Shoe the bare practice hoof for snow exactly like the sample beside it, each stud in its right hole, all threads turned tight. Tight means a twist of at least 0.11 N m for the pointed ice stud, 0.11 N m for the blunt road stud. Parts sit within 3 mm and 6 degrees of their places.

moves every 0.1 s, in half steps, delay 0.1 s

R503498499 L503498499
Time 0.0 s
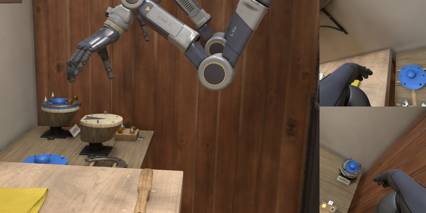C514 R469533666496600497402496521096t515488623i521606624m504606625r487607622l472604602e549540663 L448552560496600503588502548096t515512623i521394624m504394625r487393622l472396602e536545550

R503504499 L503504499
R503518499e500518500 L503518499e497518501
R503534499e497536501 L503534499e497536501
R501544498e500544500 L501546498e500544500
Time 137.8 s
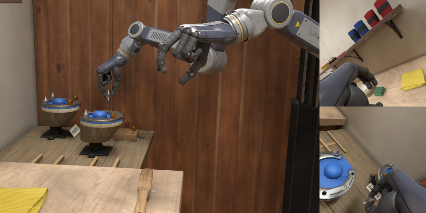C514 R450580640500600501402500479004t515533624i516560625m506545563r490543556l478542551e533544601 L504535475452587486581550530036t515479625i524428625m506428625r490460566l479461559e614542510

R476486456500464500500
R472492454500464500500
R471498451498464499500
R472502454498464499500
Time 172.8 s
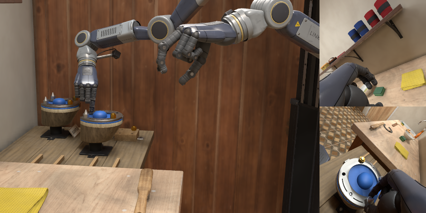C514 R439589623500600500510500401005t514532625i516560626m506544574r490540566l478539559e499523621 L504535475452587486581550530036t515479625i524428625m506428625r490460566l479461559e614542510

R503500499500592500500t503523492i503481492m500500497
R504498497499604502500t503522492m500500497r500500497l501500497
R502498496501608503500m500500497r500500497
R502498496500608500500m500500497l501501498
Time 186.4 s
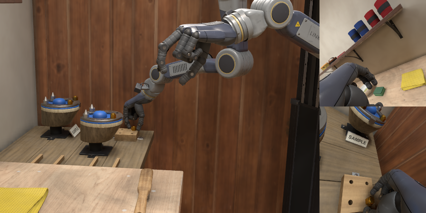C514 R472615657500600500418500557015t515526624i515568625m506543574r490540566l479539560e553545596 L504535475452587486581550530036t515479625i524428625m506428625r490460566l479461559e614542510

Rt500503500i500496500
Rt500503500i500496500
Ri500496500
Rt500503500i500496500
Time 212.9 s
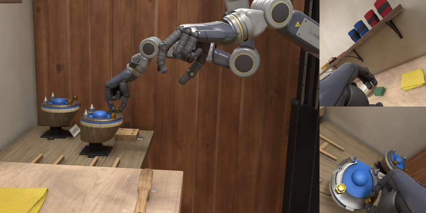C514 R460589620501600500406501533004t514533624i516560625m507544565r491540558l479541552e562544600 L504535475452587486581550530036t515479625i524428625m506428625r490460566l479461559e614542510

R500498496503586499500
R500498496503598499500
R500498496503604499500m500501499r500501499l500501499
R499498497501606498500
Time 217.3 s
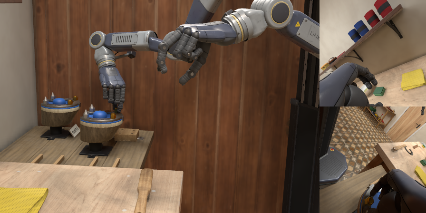C514 R460588620500600500543500410012t515527624i515566625m506544574r490540566l479539559e512535609 L504535475452587486581550530036t515479625i524428625m506428625r490460566l479461559e614542510

R503500499500506500500i501495500
R503500499500508500500t499504500i500495500
R503500499500516500500t499499500i500495500
R503500499500530500500t501506498i501494498m500500499
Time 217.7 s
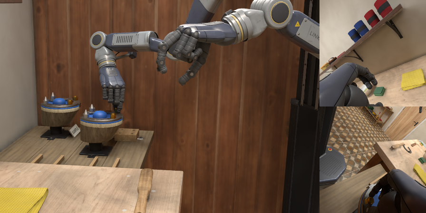C514 R460589620501600500539500408006t515531625i516561626m506544574r490540566l479539559e512535609 L504535475452587486581550530036t515479625i524428625m506428625r490460566l479461559e614542510

R503500499502562501500t502514495i502487495m500500497r500500497l500500498
R501502498502594501500t503521492i503482492l501500497
R503500499499606502500t503520493m500500497r500500497
R503498499499608502500t502520493m500500497r500500497l501501497
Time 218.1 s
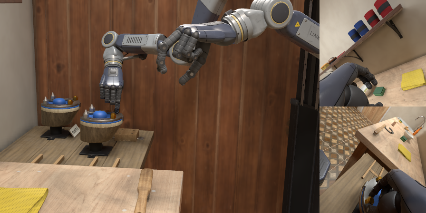C514 R460589620501600501494501400004t515532624i516559625m506544572r490540564l479539558e520539605 L504535475452587486581550530036t515479625i524428625m506428625r490460566l479461559e614542510

R503500499502610501500t503520493m500500497
R503500499502608501500m500500497r500500497l500500498
R503498499500600500500m500500497r500500497l500500498
R503500499500594500500
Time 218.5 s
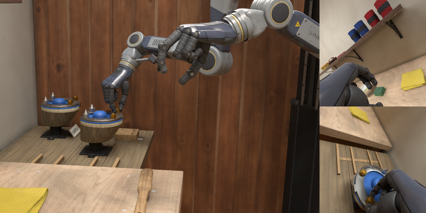C514 R460589620501600501422501437004t514533624i516559625m506544569r491540561l479540555e541545597 L504535475452587486581550530036t515479625i524428625m506428625r490460566l479461559e614542510

R504500497502588501500i503482493m500500497r499501498l500501498
R504498497501580503500
R504500497501576503500m500500497r499501498
R502500496500576500500t503518494i503481493l500501499
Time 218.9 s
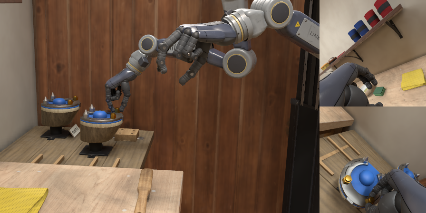C514 R460589620501600500400501500003t515534624i516560625m506544565r490541558l479540552e559545599 L504535475452587486581550530036t515479625i524428625m506428625r490460566l479461559e614542510

R502500496501576498500
R502500496503578499500
R502500496503586499500m500501499r500502499l500501499
R501498498500594500500
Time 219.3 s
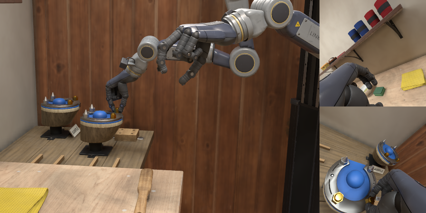C514 R460589620500600500417501555003t515534624i515560625m506544563r490541557l478541552e561545600 L504535475452587486581550530036t515479625i524428625m506428625r490460566l479461559e614542510

R501498498501600498500
R501498498503606499500
R501498498503610499500
R501498498501610498500e390482477
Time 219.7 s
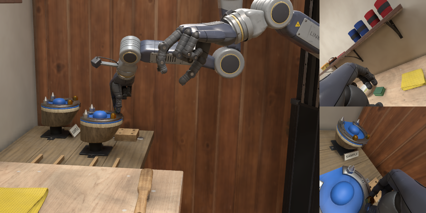C514 R460589620499600500478500597004t515534624i516560625m507545563r490543556l478542551e546545598 L504535475452587486581550530036t515479625i524428625m506428625r490460566l479461559e614542510

R501498498499610497500
R500498500499608497500
R501496498501576498500
R501496498501530498500
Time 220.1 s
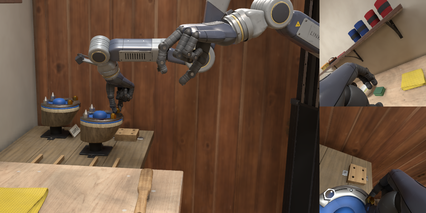C514 R460589620499600500557500582004t515534624i515560625m507545563r490543556l478542551e523540593 L504535475452587486581550530036t515479625i524428625m506428625r490460566l479461559e615542510

hold
hold
R501496498500494500500t502512496i502487495
R501496498500482500500t500503499i500497499
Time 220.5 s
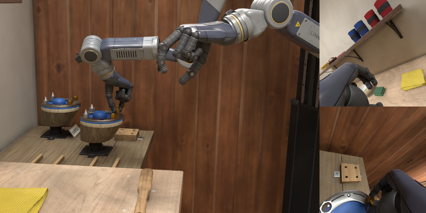C514 R460589620500600500568500574004t515534624i515560625m507545563r490543556l478542551e519539592 L504535475452587486581550530036t515479625i524428625m506428625r490460566l479461559e615542510

R501496498500450500500t500499500i500501500
R503496499500416500500t500497500i500502500
R503496499498400499500t500496500i500502500
R503498499500400500500t500496500i500502500
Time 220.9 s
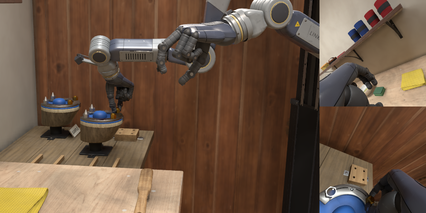C514 R460589620500600500536500593007t515532624i515563626m507545563r490543556l478542551e529542594 L504535475452587486581550530036t515479625i524428625m506428625r490460566l479461559e615542510

R503500499500400500500i500502499
R503500499500398500500
R503500499500398500500i500501500m500499503r500499502l500499502
R502500501500402500500t500499500m500498507r500499504l500499503
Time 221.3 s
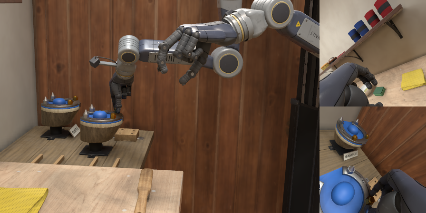C514 R460589620501600500460500592012t515529624i515566625m507545563r490543556l478542551e549545599 L504535475452587486581550530036t515479625i524428625m506428625r490460566l479461559e614542510

R504500502499410502500m500498507r500497505l501498506
R504500502499418502500m500500504r500499506l501499503
R504500502500422500500m500500502r500500504
R503500504500424500500t500499501m500500502r500500504l500500502
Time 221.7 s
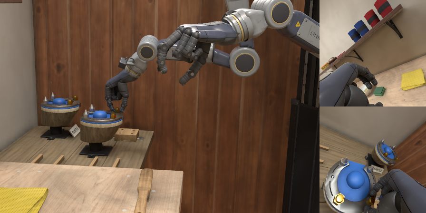C514 R460589619500600500410500544012t515528624i515567626m507543569r490540561l478540556e561544600 L504535475452587486581550530036t515479625i524428625m506428625r490460566l479461559e614542510

R501500503500426500500r500500502
R502500501500422500500m500500502r500500502
R503500499498416499500m500500502l500500502
R502498501498412499500m500500502
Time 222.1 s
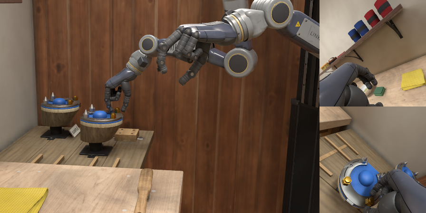C514 R460589620501600501401501488013t515527625i515567626m507543571r490541565l478540558e557545598 L504535475452587486581550530036t515479625i524428625m506428625r490460566l479461559e614542510

R502498501499406502500m500501502
R503498499499400502500l501499501
R502498501500398500500
R502498501501398498500
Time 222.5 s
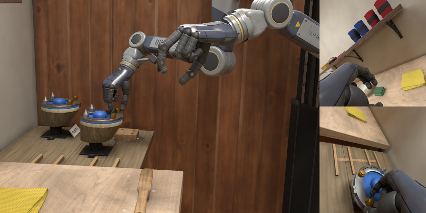C514 R460589619500600500433500426013t515527625i515567626m507543574r490541566l478540559e537544599 L504535475452587486581550530036t515479625i524428625m506428625r490460566l479461559e614542510

R504498502501398498500
R504500502500398500500
R504498502500398500500
R504498502500414500500
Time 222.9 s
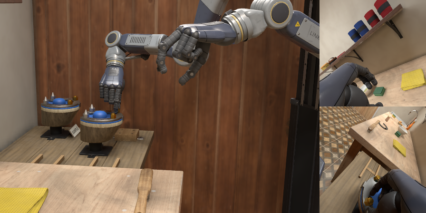C514 R460589620500600500504500400013t515527625i515566626m507544574r490541566l479539560e518538606 L504535475452587486581550530036t515479625i524428625m506428625r490460566l479461559e615542510

R503498499500456500500
R503498499500488500500
hold
hold
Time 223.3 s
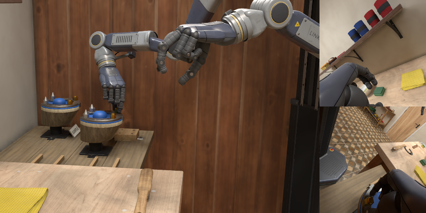C514 R460589620501600500543500410013t515527625i515566626m507544574r490541566l479539560e512535610 L504535475452587486581550530036t515479625i524428625m506428625r490460566l479461559e615542510

R501500498502502501500t500506500i500494500
R501500498502504501500
R503500499500506500500t500506500i500494500
R503500499500508500500t500506500i501494500
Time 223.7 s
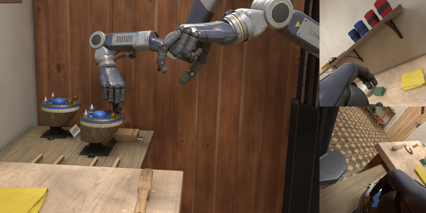C514 R460589620500600501542500409007t515531625i515562626m507544574r490541566l479539560e512535610 L504535475452587486581550530036t515479625i524428625m506428625r490460566l479461559e615542510

R503500499500516500500t501506498i501494498
R503500499500530500500t501513495i502487495m500500497r500500498l500500498
R503500499499562502500t503520492i503481492r500500497l501500497
R503500499499594502500t503521492i503481492m500500497
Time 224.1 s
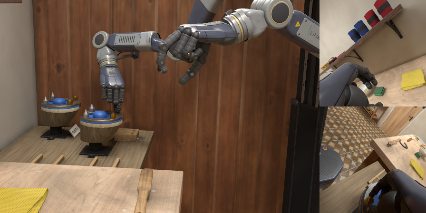C514 R460589620501600500529500404004t514533625i516560626m507544573r490541565l479539559e514536609 L504535475452587486581550530036t515479625i524428625m506428625r490460566l479461559e615542510

R503500499500606500500m500500497r500500497l501501497
R504498497500608500500m500500497r500500497
R504498497502610501500m500500497l500500498
R504500497502608501500m500500497r500500497l500500498
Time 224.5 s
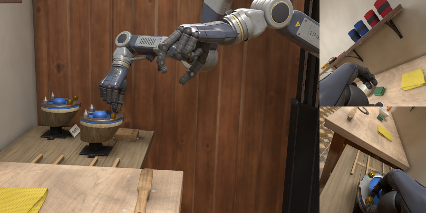C514 R460589620500600500454500411003t514533624i516559625m507544569r490541561l479540555e530543601 L504535475452587486581550530036t515479625i524428625m506428625r490460566l479461559e615542510

R503498499500600500500
R503498499500594500500t504520493m500500497r500501497l500501498
R502500496502586501500
R502500496501580503500m500500497l500501498
